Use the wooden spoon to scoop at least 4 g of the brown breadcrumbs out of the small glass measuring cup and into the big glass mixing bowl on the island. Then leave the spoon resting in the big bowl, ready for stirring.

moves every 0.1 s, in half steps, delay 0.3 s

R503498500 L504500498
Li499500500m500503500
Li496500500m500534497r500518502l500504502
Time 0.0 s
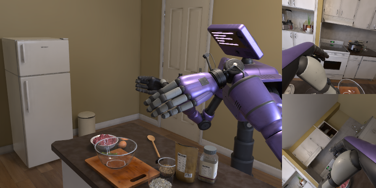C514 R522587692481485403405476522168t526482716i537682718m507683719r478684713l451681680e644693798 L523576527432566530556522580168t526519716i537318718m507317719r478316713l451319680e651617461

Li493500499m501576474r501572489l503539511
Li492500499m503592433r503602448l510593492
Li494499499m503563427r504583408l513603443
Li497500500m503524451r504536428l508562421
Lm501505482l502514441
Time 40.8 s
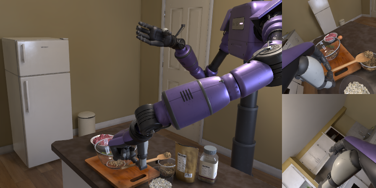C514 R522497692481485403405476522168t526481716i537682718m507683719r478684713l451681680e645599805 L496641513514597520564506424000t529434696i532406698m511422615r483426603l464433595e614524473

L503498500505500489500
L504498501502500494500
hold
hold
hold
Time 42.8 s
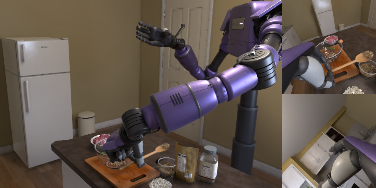C514 R522497692481485403405476522168t526481716i537682718m507683719r478684713l451681680e645599805 L492636513525593529567505426000t529434696i532406698m511422615r483426603l464433595e605527479

L460476501499488502500
L457480501500488503500
L457484501500486503500
L457488501499486502500
L456492500499486502500
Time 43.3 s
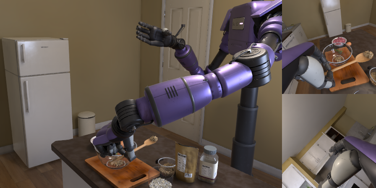C514 R522497692481485403405476522168t526481716i537682718m507683719r478684713l451681680e645599805 L480630513521592532575505434000t529434696i532406698m511422615r483426603l464433595e600527482

L454496501499486502500
L457502501498486503500
L458504504498486503500e435512562
L459506502498486503500
L457510501498486503500
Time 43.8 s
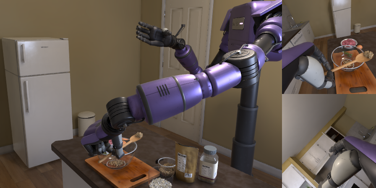C514 R522497692481485403405476522168t526481716i537682718m507683719r478684713l451681680e645599805 L467629513518592535583505444000t529434696i532406698m511422615r483426603l464433595e593528489

L462516502498486503500
L468518504494488505500
L474512501490490507500
L482498501484492508500
L488488499479494512500
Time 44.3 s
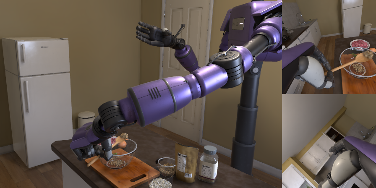C514 R522497692481485403405477522168t526482716i537682718m507683719r478684713l451681680e645599805 L454633513513592536589505454000t529434696i532406698m511422615r483426603l464433595e584531498

L494476501474496516500
L502468501473498517500
L506460505471498519500e518460469
L509458509471500519500e512454477
L511458513471502519500
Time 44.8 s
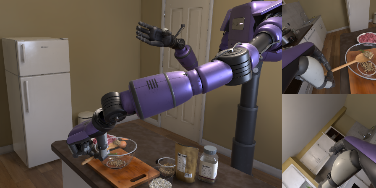C514 R522497692481485403405476522168t526481716i537682718m507683719r478684713l451681680e645599805 L449631512504598518590504457000t529434696i532406698m511422615r483426603l464433595e592524487

L513462517472502514500
L513468517473502513500
L513474517476504510500e479476512
L514480518479504509500e471482516
L516482519479502509500
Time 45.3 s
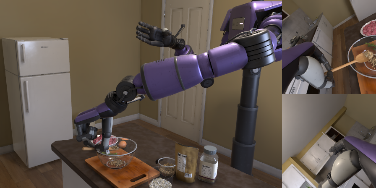C514 R522497692481485403405476522168t526481716i537682718m507683719r478684713l451681680e645599805 L450622513488599489590506457000t529434696i532406698m511422615r483426603l464433595e601508477

L517486520477502508500
L518486526475502507500
L519486531473502510500
L520486534472502512500
L521490533474500508500
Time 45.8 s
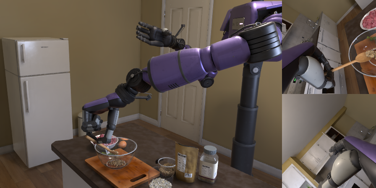C514 R522497692481485403405476522168t526481716i537682718m507683719r478684713l451681680e645599805 L452616517478592468589506455000t529434696i532406698m511422615r483426603l464433595e604505475

L518496530479500505500
L515510523
L511522513501502496500
L506532502514502491500e469506522
L505538496521500488500e470500520
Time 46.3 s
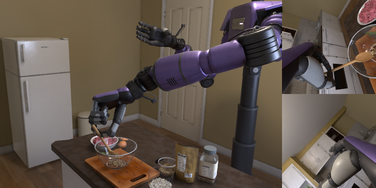C514 R522497692481485403405476522168t526481716i537682718m507683719r478684713l451681680e645599805 L455613524469582451589506454000t529434696i532406698m511422615r483426603l464433595e603508476

L504538495523500489500e469508522
L504536501521502491500
L506528502516500495500
L506522502512500497500
L506522505510500497500
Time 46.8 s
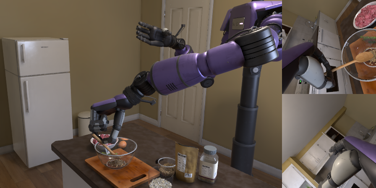C514 R522497692481485403405476522168t526481716i537682718m507683719r478684713l451681680e645599805 L456623526477590463589504455000t529434696i532406698m511422615r483426603l464433595e602508477

L506522505507500498500
L507520508506500499500
L506514505
L508508503503500500500
L506504502
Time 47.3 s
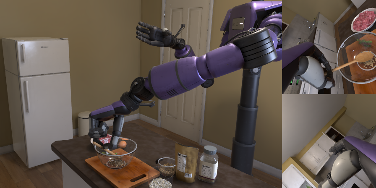C514 R522497692481485403405476522168t526481716i537682718m507683719r478684713l451681680e645599805 L456630528480594472589505455000t529434696i532406698m511422615r483426603l464433595e601510477

hold
hold
hold
hold
hold
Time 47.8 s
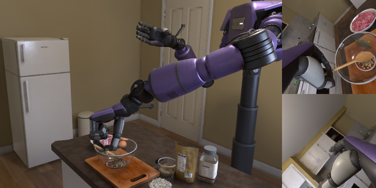C514 R522497692481485403405476522168t526481716i537682718m507683719r478684713l451681680e645599805 L457632528481594473589505455000t529434696i532406698m511422615r483426603l464433595e601511478

L504498501
hold
hold
hold
hold
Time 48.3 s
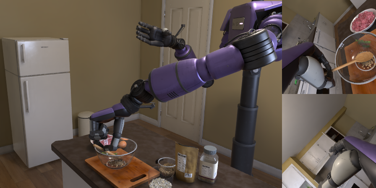C514 R522497692481485403405476522168t526481716i537682718m507683719r478684713l451681680e645599805 L457632528481594473589506455000t529434696i532406698m511422615r483426603l464433595e601511477

hold
hold
hold
hold
hold
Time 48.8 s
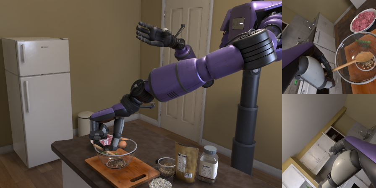C514 R522497692481485403405476522168t526481716i537682718m507683719r478684713l451681680e645599805 L457632528481594473589506455000t529434696i532406698m511422615r483426603l464433595e601511477

hold
hold
hold
hold
hold
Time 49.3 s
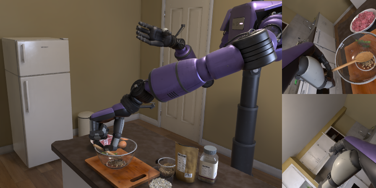C514 R522497692481485403405476522168t526481716i537682718m507683719r478684713l451681680e645599805 L457632528481594473589506455000t529434696i532406698m511422615r483426603l464433595e601511477

hold
hold
hold
hold
hold
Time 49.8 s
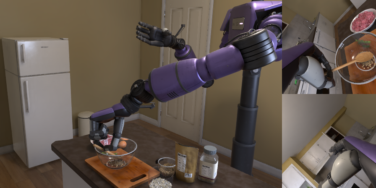C514 R522497692481485403405476522168t526481716i537682718m507683719r478684713l451681680e645599805 L457632528481594473589506455000t529434696i532406698m511422615r483426603l464433595e601511477

hold
hold
hold
Lt502490496i502509496l500500501
Lt500498499i500502499l500500501
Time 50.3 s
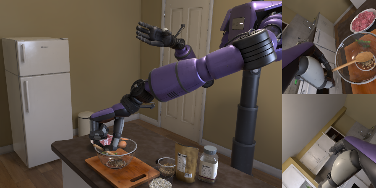C514 R522497692481485403405476522168t526481716i537682718m507683719r478684713l451681680e645599805 L457632528481594473589506455000t529434696i532406698m511422615r483426603l464433595e601511477

Lt500501500i500499500l501500500
Lt500503500i499497500l501500500
Lt500504500i499496500r501500500
Lt500505500i499493500m500500502r501501501l500500501
Lt500506500i499491500m500500504r500501503l500500503
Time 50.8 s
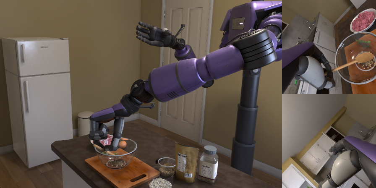C514 R522497692481485403405476522168t526481716i537682718m507683719r478684713l451681680e645599805 L457632528481594473589506455000t529436696i532405698m511422615r483426603l463434595e601511477

Lt500504500m500498507r499500506
Lm499498506r500500506l500498506
Lm499500504r500499505l500499505
Lm500500504r500500504l500499505
Lr499501503l501499503
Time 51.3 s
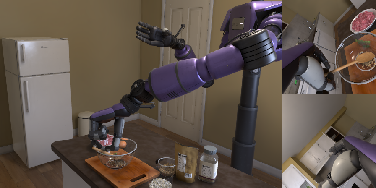C514 R522497692481485403405476522168t526481716i537682718m507683719r478684713l451681680e645599805 L457632528481594473589505455009t529443696i530394698m511421622r483427609l462433599e601511477

Lm500500503r499501502
Lm500501503r500501502
Lr500501502
Lm500501502r500501502
Lm500501502r500501501
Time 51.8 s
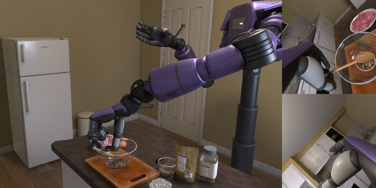C514 R522497692481485403405476522168t526481716i537682718m507683719r478684713l451681680e645599805 L457632528481594473589505455009t529443696i530393698m511422626r482428613l463432604e601511477

Lm499501502
hold
Lm500500501
Lm500500501
hold
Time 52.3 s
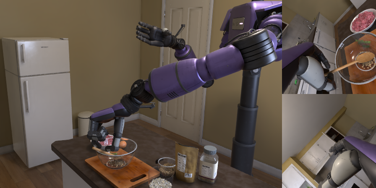C514 R522497692481485403405476522168t526481716i537682718m507683719r478684713l451681680e645599805 L457632528481594473589505455008t529443696i530394698m511424629r483429615l463432604e601511477

hold
hold
hold
L506492502t501503500i500497500
L509484504t500511500i499489500m499500500
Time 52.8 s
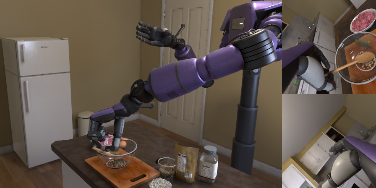C514 R522497692481485403405476522168t526481716i537682718m507683719r478684713l451681680e645599805 L457632528481594473589506455008t529443696i530393698m511424630r483429615l463432604e601511477

L511470508t499513502i498487501
L513458512
L518446513m501500500
L523438509e486476505
L529430508
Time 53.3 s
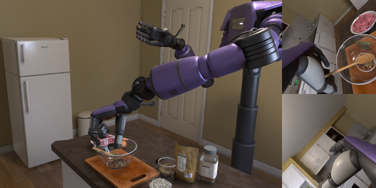C514 R522497692481485403405476522168t526481716i537682718m507683719r478684713l451681680e645599805 L458626530480594473589506455027t528455698i529381699m510424630r483429615l463432604e603509476

L533422509
L536420509
L532422506
L526442504
L516466502
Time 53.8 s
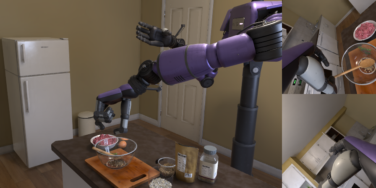C514 R522497692481485403405476522168t526481716i537682718m507683719r478684713l451681680e645599805 L465606532478594473589507455028t528456698i529380699m511424630r483429615l463432604e611501470

L508488499
hold
L503498500
hold
hold
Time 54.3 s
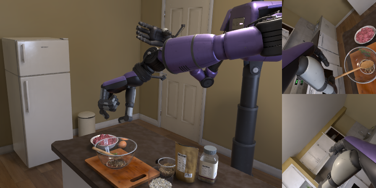C514 R522497692481485403405476522168t526481716i537682718m507683719r478684713l451681680e645599805 L469598533480594473589506454028t528456698i529380699m511424630r483429615l463432604e614499468

hold
hold
hold
L503498500
L503498500
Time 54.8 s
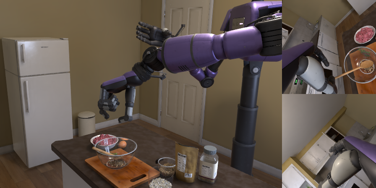C514 R522497692481485403405476522168t526481716i537682718m507683719r478684713l451681680e645599805 L469597533481594473589505455028t528456698i529380699m511424630r483429615l463432604e614498468

hold
hold
hold
hold
hold
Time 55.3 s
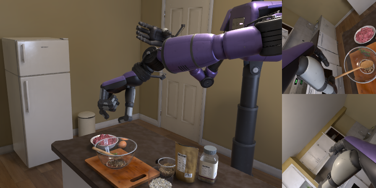C514 R522497692481485403405476522168t526481716i537682718m507683719r478684713l451681680e645599805 L469597533481594473589505455028t528456698i529380699m511424630r483429615l463432604e614498468

hold
hold
hold
hold
hold
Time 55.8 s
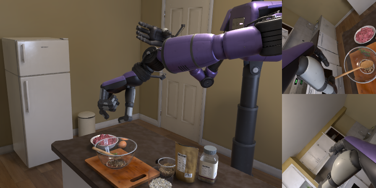C514 R522497692481485403405476522168t526481716i537682718m507683719r478684713l451681680e645599805 L469597533481594473589505455028t528456698i529380699m511424630r483429615l463432604e614499468

hold
hold
hold
hold
hold
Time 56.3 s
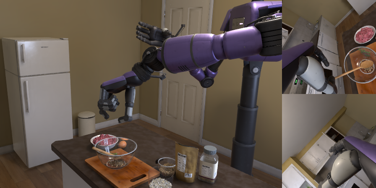C514 R522497692481485403405476522168t526481716i537682718m507683719r478684713l451681680e645599805 L469597533481594473589505455028t528456698i529380699m511424630r483429615l463432604e614499469

hold
hold
hold
hold
hold
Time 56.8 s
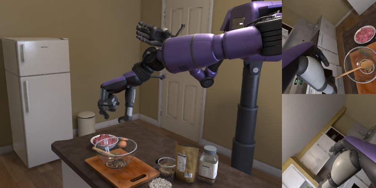C514 R522497692481485403405476522168t526481716i537682718m507683719r478684713l451681680e645599805 L469597533481594473589505455028t528456698i529380699m511424630r483429615l463432604e614499469

done
